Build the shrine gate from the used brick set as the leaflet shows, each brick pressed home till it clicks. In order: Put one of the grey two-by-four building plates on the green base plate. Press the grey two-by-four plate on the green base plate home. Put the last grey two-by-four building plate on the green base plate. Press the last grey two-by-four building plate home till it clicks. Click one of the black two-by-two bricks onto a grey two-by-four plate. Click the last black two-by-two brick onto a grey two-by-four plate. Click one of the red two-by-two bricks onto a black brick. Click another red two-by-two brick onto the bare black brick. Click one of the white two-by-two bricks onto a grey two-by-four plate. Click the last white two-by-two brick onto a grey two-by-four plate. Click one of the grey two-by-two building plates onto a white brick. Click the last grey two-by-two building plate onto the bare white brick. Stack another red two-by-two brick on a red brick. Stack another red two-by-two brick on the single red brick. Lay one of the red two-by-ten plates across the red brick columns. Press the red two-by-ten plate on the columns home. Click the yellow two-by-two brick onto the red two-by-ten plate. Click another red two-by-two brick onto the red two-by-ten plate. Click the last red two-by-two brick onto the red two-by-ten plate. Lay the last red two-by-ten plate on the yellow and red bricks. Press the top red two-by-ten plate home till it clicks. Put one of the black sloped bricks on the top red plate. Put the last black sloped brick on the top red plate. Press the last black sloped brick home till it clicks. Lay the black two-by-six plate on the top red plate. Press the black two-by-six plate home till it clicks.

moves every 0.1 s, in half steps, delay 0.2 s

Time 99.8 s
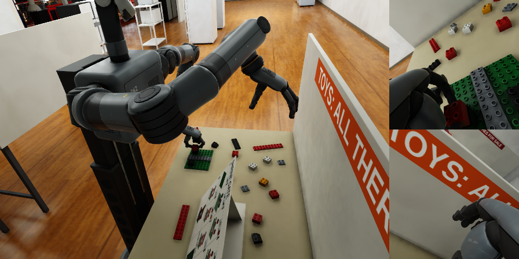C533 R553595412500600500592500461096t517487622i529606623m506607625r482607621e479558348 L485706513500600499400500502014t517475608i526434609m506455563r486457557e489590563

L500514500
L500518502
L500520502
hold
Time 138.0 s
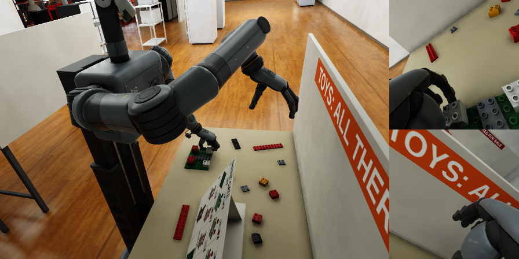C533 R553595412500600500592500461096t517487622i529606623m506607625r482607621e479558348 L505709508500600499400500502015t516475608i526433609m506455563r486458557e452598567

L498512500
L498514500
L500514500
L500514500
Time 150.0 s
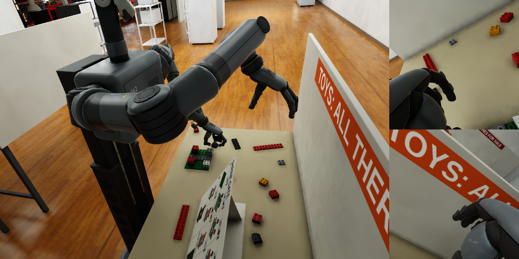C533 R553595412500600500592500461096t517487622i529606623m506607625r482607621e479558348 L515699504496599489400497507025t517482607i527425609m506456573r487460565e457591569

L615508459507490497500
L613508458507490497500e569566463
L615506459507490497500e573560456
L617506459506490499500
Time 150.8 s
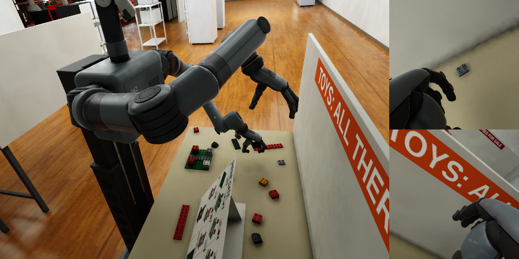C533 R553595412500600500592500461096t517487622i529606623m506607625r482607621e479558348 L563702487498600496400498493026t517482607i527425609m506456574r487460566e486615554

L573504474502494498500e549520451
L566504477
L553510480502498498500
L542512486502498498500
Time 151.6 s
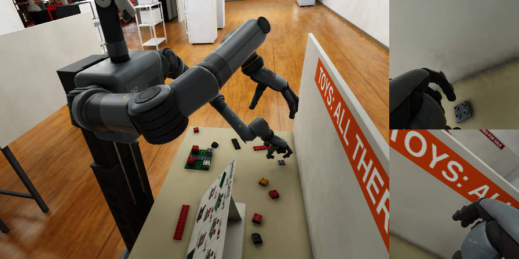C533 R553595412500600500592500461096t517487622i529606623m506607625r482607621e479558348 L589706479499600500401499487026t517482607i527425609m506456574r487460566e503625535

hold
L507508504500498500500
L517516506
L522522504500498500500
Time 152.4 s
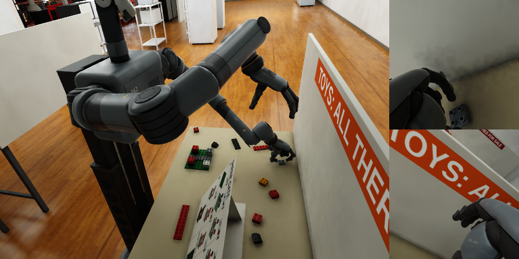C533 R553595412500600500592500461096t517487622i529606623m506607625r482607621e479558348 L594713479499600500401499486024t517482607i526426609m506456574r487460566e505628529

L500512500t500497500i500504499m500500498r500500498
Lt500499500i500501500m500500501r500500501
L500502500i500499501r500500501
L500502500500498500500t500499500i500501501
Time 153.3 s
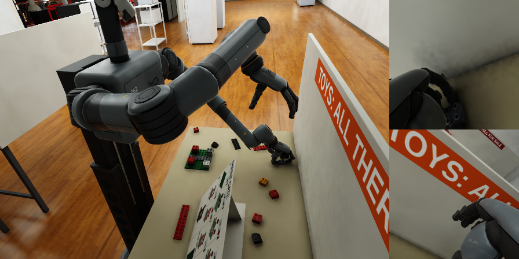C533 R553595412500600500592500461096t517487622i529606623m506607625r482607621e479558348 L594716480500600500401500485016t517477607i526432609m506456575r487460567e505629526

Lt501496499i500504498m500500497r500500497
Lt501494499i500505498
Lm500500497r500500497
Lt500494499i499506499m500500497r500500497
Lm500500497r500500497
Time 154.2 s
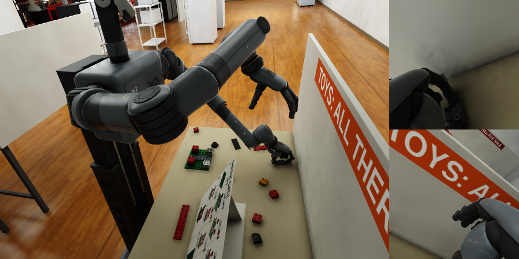C533 R553595412500600500592500461096t517487622i529606623m506607625r482607621e479558348 L594716480500600500401500485014t517475607i526433609m506456569r487460560e505629526

L496470501t501495498m500500497r500499498
L479456502498502500500t502494498i500507497m500500497e494478540
L456452503498504500500
L427462505498504500500m500499498r500499499
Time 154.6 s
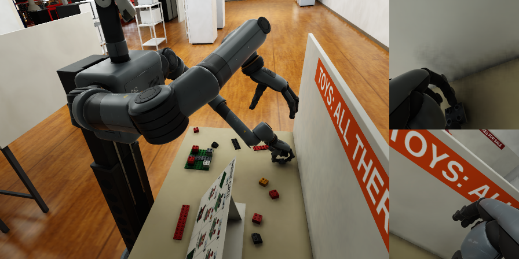C533 R553595412500600500592500461096t517487622i529606623m506607625r482607621e479558348 L593712480500600500401500485014t517475608i526433609m506456566r487459558e504628528

L403480506498506502500
L386490507498508502500e444480562
L374494506495508503500e440476561
L372496506495510503500e437474556
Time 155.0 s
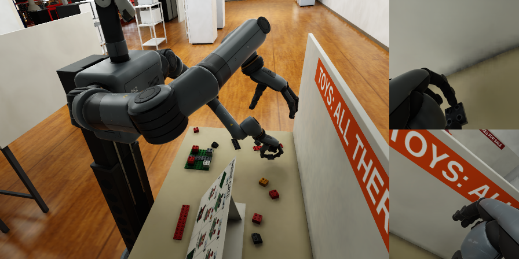C533 R553595412500600500592500461096t517487622i529606623m506607625r482607621e479558348 L577705481500600498401500489014t517475608i526434609m506455563r487458557e497624541

L370496508495510503500e434472552
L370496508495510503500e435470546
L370496508495510503500e438468542
L376496507496510501500e441468537
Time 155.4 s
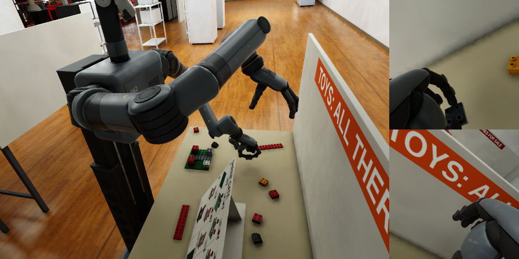C533 R553595412500600500592500461096t517487622i529606623m506607625r482607621e479558348 L549704482498600495400498496014t517475608i526434609m506455563r487458557e484619553

L380496506495510503500e442468531
L391498506495508503500e448470524
L401498506498506502500e454474517
L413498504498506502500
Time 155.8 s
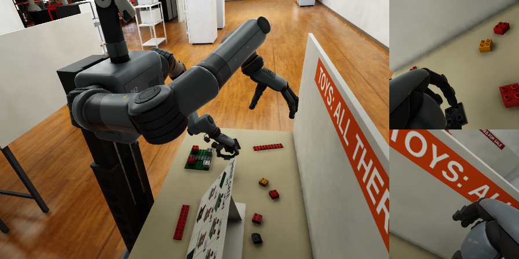C533 R553595412500600500592500461096t517487622i529606623m506607625r482607621e479558348 L523702483497600492400497503014t517475608i526434609m506455563r487458557e471612561

L426500503
L440504504500504502500
L450508504
L467514501
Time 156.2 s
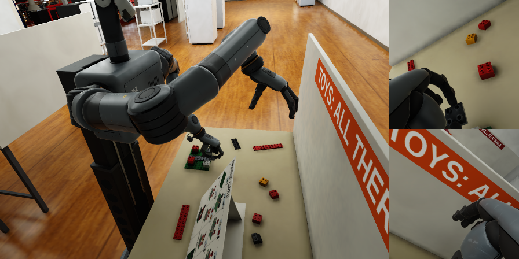C533 R553595412500600500592500461096t517487622i529606623m506607625r482607621e479558348 L505702484496599491400496507014t517475608i526434609m506455563r487458557e461607564

L482518500
L492512500
hold
hold
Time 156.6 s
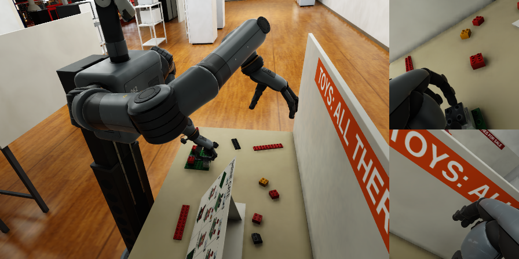C533 R553595412500600500592500461096t517487622i529606623m506607625r482607621e479558348 L499705485495599491400496508014t517475608i526434609m506455563r487458557e457607564

L502506500495504497500
L504510499491506494500
L502510500
L502506500e506502499
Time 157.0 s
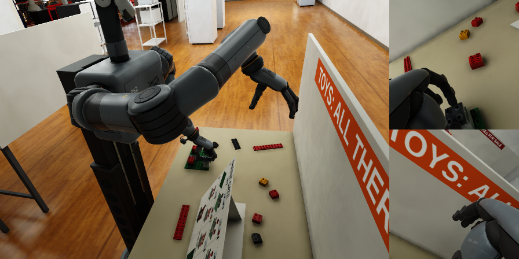C533 R553595412500600500592500461096t517487622i529606623m506607625r482607621e479558348 L499706485496599489401498510014t517475608i526434609m506455563r487458557e456607564

L500506500
L500506500
L500506500
L500506500
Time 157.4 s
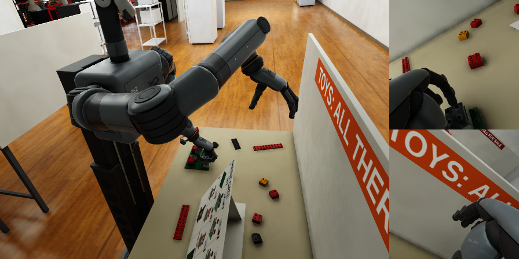C533 R553595412500600500592500461096t517487622i529606623m506607625r482607621e479558348 L499708484497599487401499511014t517475608i526434609m506455563r487458557e457608564

hold
hold
hold
L500510502t502489496i499511495m500501501
L498516502t503484494i499516493
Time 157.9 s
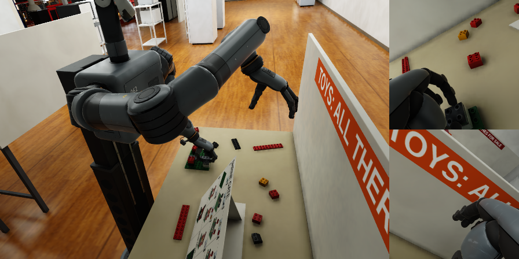C533 R553595412500600500592500461096t517487622i529606623m506607625r482607621e479558348 L499708484497599487401499511014t517475608i526434609m506455563r487458557e457608563

L498520502
L498520502t502483494i499516492
L497522504r500499500
hold
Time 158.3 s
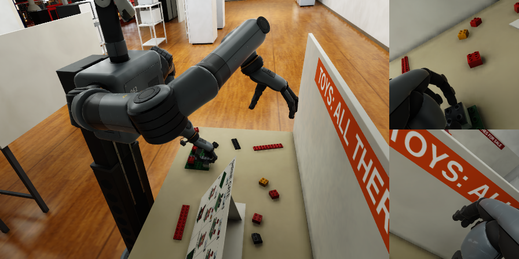C533 R553595412500600500592500461096t517487622i529606623m506607625r482607621e479558348 L499709484498599487401499510014t517475607i526433609m506456564r487458557e456609563

hold
hold
L500510502
L500502500t502488497i499513496
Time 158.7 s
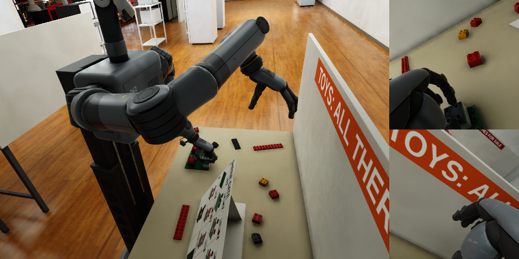C533 R552595412500600500592500461096t517487622i529606623m506607625r482607621e479558348 L499709484498599487401499510014t517475607i526433608m506456564r486457557e456609563

L500500500t501496499i500505499
L500498500t500500499i500499499
Lt500501499i500498499
L500494500t500503499i500497499
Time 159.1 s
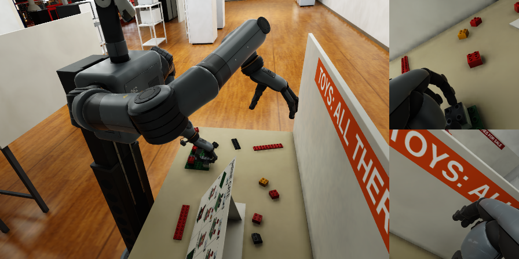C533 R553595412500600500592500461096t517487622i529606623m506607625r482607621e479558348 L499709484497599487401499510014t517475608i526433609m506456564r486457557e456609563

L500484500t500504500i500496500m500500501r500500501
L500472498t500507501i500494501m500501505r500501504
L508462489502502500500i500495501m500501507r500503507
L519458479504504499500i500496501m500501507r500502507e526492503
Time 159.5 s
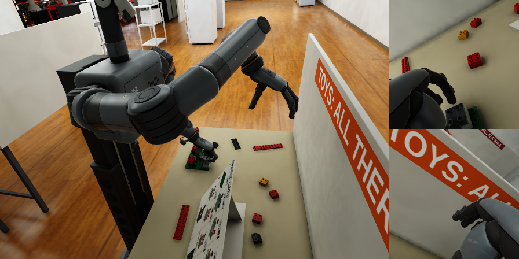C533 R553595412500600500592500461096t517487622i529606623m506607625r482607621e479558348 L499707484497599487401499511018t517478606i526430608m506456564r486457557e456608564

L537470461506508499500m500500506r500501505
L550488445509510498500r500500503
L553500440511510498500m500499502
L551506443511512498500
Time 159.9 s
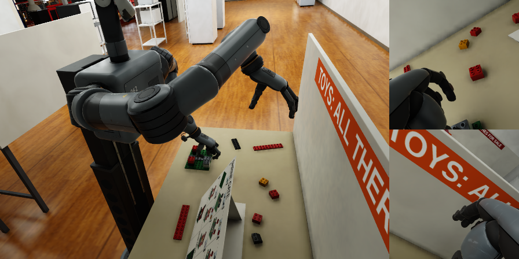C533 R553595412500600500592500461096t517487622i529606623m506607625r482607621e479558348 L504700480498599490401499514025t517483607i527425609m506457572r487459565e461607564

L545508450509510498500
L540508457507508497500e536542467
L532512466505506497500e531534470
L526514473502504498500
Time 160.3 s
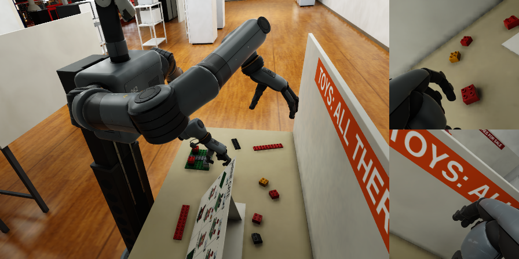C533 R553595412500600500592500461096t517487622i529606623m506607625r482607621e479558348 L515700468499600497402499521026t517483607i527425609m506456574r487459566e468620556

L516516481
L510516490
L503510496
hold
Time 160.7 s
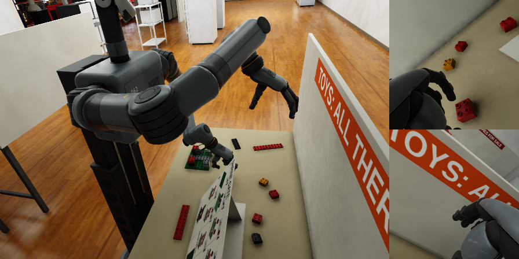C533 R553595412500600500592500461096t517487622i529606623m506607625r482607621e479558348 L521703462500600500403500524026t517483607i527425609m506456574r487459566e473626550

hold
hold
L511506498
L520512494500498500500
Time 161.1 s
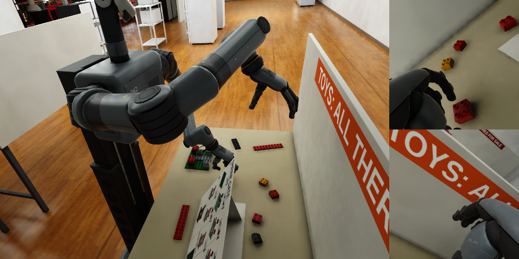C533 R553595412500600500592500461096t517487622i529606623m506607625r482607621e479558348 L521705461500600500403500524026t517483607i527425609m506456574r487459566e473627550

L524520493
L522526494
L513528499
L504528499t501497500i500503500
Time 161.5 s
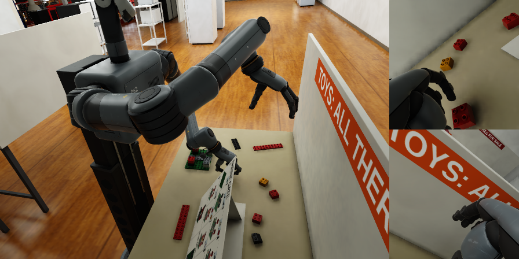C533 R553595412500600500592500461096t517487622i529606623m506607625r482607621e479558348 L525708460499600500403500523026t517483607i527425609m506456574r487459566e474629548

L500522500t500495500i499505500
L500516500
Lt500497500i500505500
Lt500498500i499505500
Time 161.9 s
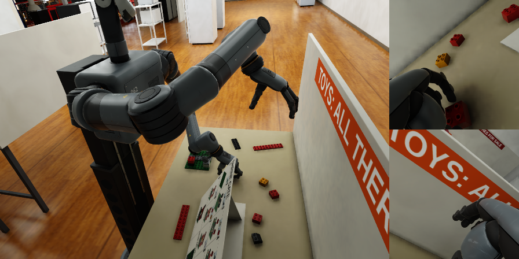C533 R553595412500600500592500461096t517487622i529606623m506607625r482607621e479558348 L526713460500600500403500523021t517480608i526428609m506456574r487459566e475631545

L498500500t500498500i499505500
Lt500499500i500502500
Lt501496499i500505498m500500499r500500499
Lt501490497i499510495m500500497r500500497
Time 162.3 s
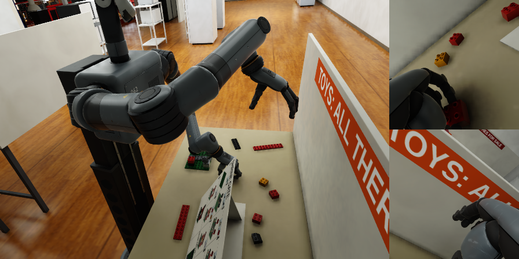C533 R553595412500600500592500461096t517487622i529606623m506607625r482607621e479558348 L526714460500600500403500523016t517478608i526433609m506456574r487459566e474631545

L500498500t502485495i499514492
L500484500m500500497r500500497e507492506
L499468504t502484495i499516492m500500497r500500497e507484514
L489454514500498500500m500500497e497476524
L475450532500496500500m500500497r500500497e484466536
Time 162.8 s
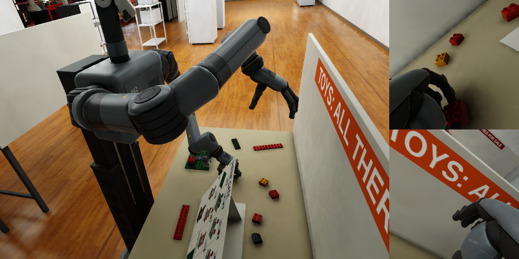C533 R553595412500600500592500461096t517487622i529606623m506607625r482607621e479558348 L526713460500600500403500523014t517476607i526434609m506456571r487459563e475631546

L458458555500494500500m500500497e471452549
L443474576500490500500i499517492m500500497r500499497e460438557
L432482590500488500500e451424557
L427484597500488500500m500500497r500499498e452412553
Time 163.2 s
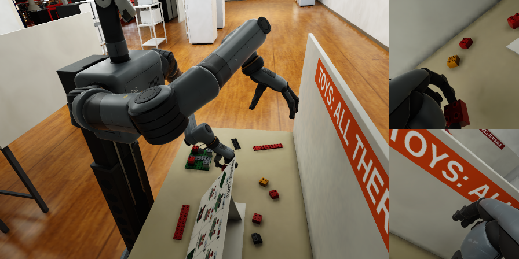C533 R553595412500600500592500461096t517487622i529606623m506607625r482607621e479558348 L521703467500600500402500521014t516475608i526433609m506456567r487459560e472623553

L427486597500486500500e457406548
L429488594500486500500e467406540
L435490585498488502500
L443492578500490502500
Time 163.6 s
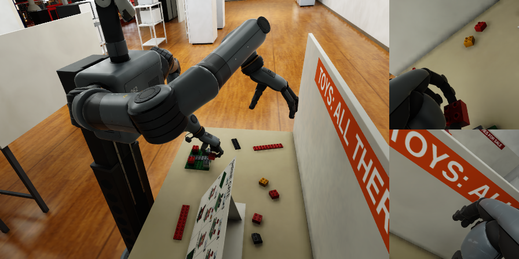C533 R553595412500600500592500461096t517487622i529606623m506607625r482607621e479558348 L506699487500600499401500511014t516475608i526434610m506456564r487458557e462605565

L449494569500492500500
L455496560500494500500e515444507
L463500551e532454505
L471504541500496500500e524472501
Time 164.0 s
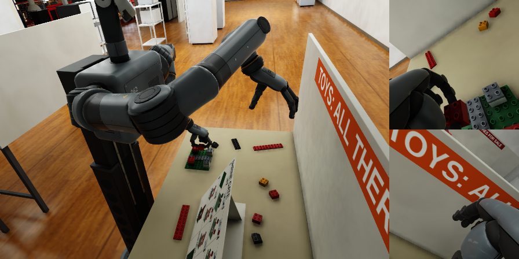C533 R553595412500600500592500461096t517487622i529606623m506607625r482607621e479558348 L493697503499600498400499504014t516475608i526434610m506456564r487458557e459588570

L480510527e500492500
L488514516e490504500
L494512507e494506501
hold
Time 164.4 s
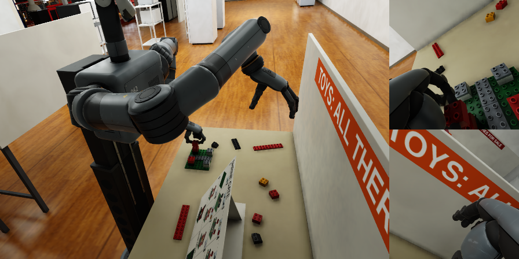C533 R553595412500600500592500461096t517487622i529606623m506607625r482607621e479558348 L487698512499600498400499501014t516475608i526434610m506456564r487458557e462581570

hold
hold
hold
L498504500502500498500
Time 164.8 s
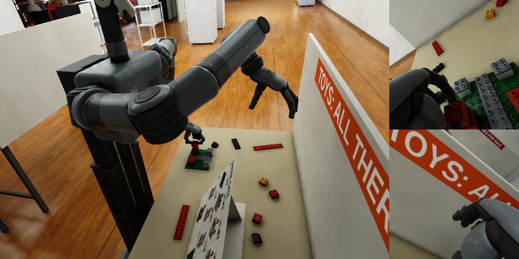C533 R553595412500600500592500461096t517487622i529606623m506607625r482607621e479558348 L486699513499600498400499501014t516475608i526434610m506456564r487458557e462582570

L498508500503498496500
L498512500
L500514500
L500514500
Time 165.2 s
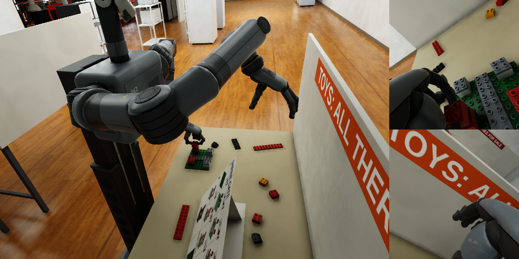C533 R553595412500600500592500461096t517487622i529606623m506607625r482607621e479558348 L486700513500600499400500501014t516475608i526434610m506456564r487458557e460584570

L498514502
L497518504
L497520504
hold
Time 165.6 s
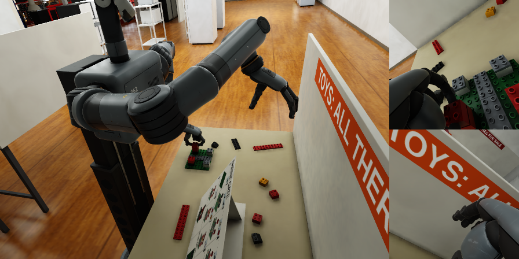C533 R553595412500600500592500461096t517487622i529606623m506607625r482607621e479558348 L486702513501600499400501501014t516475607i526434610m506456564r487458557e459586570

L497514505
hold
hold
L498508502
L500502500t503489496i499513494m500499500r500499500
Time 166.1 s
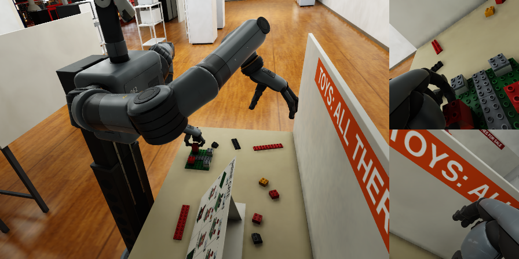C533 R553595411500600500592500461096t517487622i529606623m506607625r482607621e479558348 L486703513501600499400501501014t515475607i526433609m506456564r487458557e458587570

L500500500t501496499i500505498m500499500
L500498500t500501500i500499500m500501500r500501500
L500496500t500502500m500501500r500501500
L500494500t500503500i500498500
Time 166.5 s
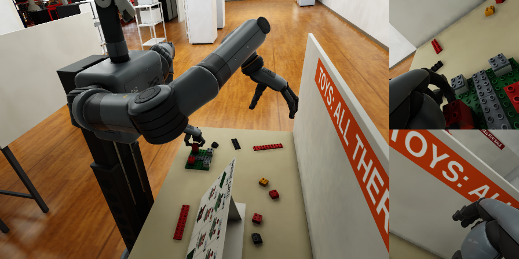C533 R553595412500600500592500461096t517487622i529606623m506607625r482607621e479558348 L486703513501600499400501501014t515475607i526433609m506455564r486457557e458587570

L500484500t500503500i500498500
L500472502t500506501i500493500m500500502r500500502
L497462514500498500500t501505500m500500506r500501505e543456501
L497460532502494498500t502503500r500501505e568448496
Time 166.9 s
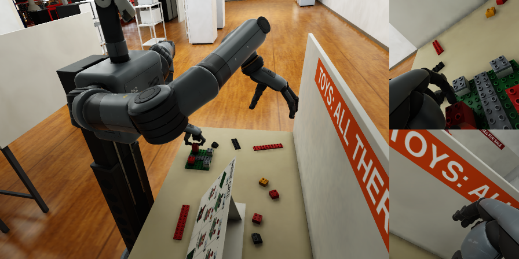C533 R553595412500600500592500461096t517487622i529606623m506607625r482607621e479558348 L486701513501600499400501501019t515479607i526430609m506456564r487458557e459585570

L498476557506490499500m500500506r500501506e561454492
L498494579510486500500m500500506r500500505e536462493
L494508599513482499500r500500504e519474496
L492514607515480499500i500500499
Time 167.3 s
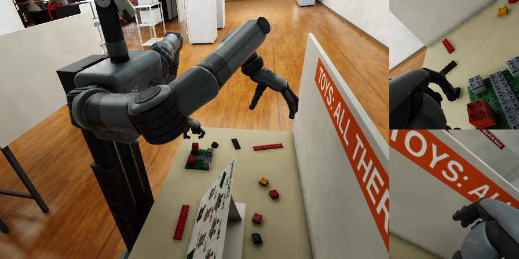C533 R553595412500600500592500461096t517487622i529606623m506607625r482607621e479558348 L486694522501600502400501495026t517483608i527425610m506457571r487460564e470575569

L493516603515480499500e509492498
L495516595515480499500e509500498
L498514587512482500500
L498514579510484502500
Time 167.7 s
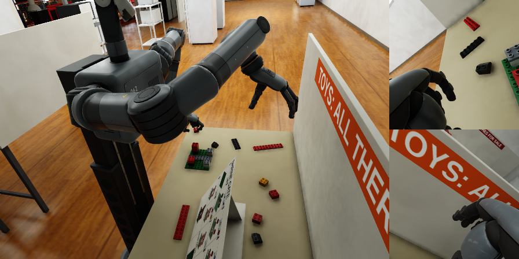C533 R553595412500600500592500461096t517487622i529606623m506607625r482607621e479558348 L484697544501599512402503481026t517483608i527425609m506456574r487460566e473571569

L496514569510488502500
L496512558508490500500
L496514548506492499500
L498516538504494501500
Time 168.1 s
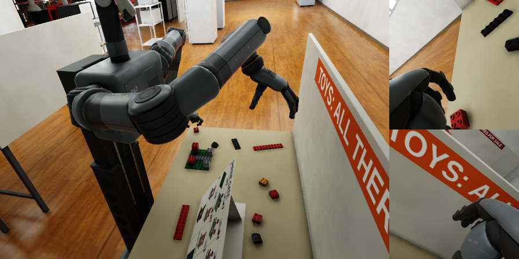C533 R553595412500600500592500461096t517487622i529606623m506607625r482607621e479558348 L483700561498598518404504471026t517483608i527425609m506456574r487460566e474571568

L499518524
L500516512
L499510504
L500504502
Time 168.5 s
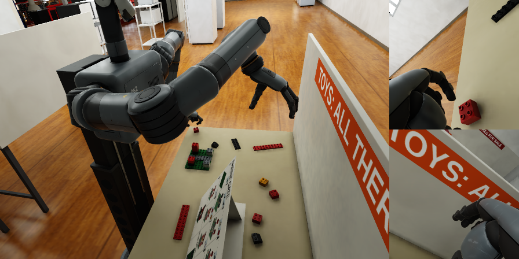C533 R553595412500600500592500461096t517487622i529606623m506607625r482607621e479558348 L483703568498598520406505468026t517483608i527425609m506456574r487460566e472573569

hold
hold
L510506500
L518514504
L520522504
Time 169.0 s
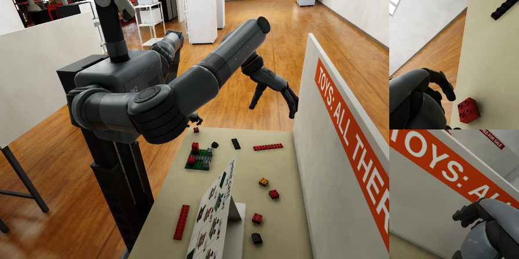C533 R553595412500600500592500461096t517487622i529606623m506607625r482607621e479558348 L483704568498598520405504468026t517483608i527425609m506456574r487460566e471574569

L516526503
L510528502
L504526501t501497500i500502500
L500520500t500495500i499505500
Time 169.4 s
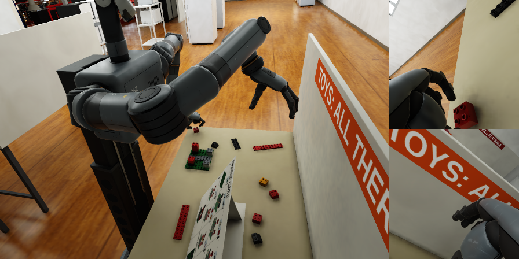C533 R553595412500600500592500461096t517487622i529606623m506607625r482607621e479558348 L487709569498598521405505468026t517483608i527425609m506456574r487460566e470577570

L500514500t500495500
L498508500i500505500
Lt500498500i499505500
hold
